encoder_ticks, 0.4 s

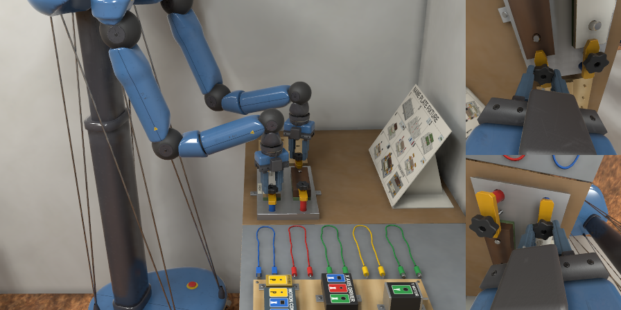R joints -14 11 99 0 -109 70, 485 -117 83, 0 0 -100, -83 -55 0, 35. L joints -14 18 90 0 -108 -84, 528 105 94, 0 0 -100, -99 13 0, 35. Torso joints 773. Base. Camera 830 -1653 964, -26 86 -44, 96 28 -3
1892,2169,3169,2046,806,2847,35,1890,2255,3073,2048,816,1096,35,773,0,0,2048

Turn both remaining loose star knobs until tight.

1891,2168,3172,2046,803,3192,25,1890,2254,3075,2052,818,754,25,773,0,0,2048
